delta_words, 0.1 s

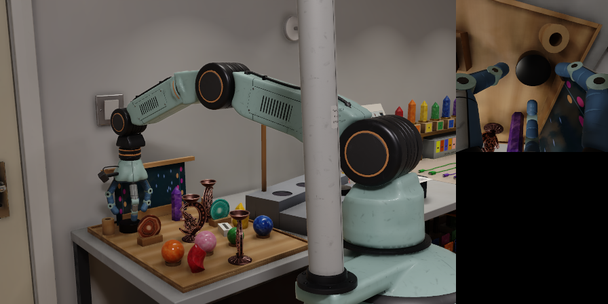R -275 405 1332, -4 100 3, -34 -4 94, 72, tips 0 -44 147, 38 22 146, -38 22 147. Base. Camera 469, 0 18 98, 100 2 0

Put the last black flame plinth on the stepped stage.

R left 4 down 4 near 2 tipaway 0 open 1t500500500i500500500m500500500 B500500500
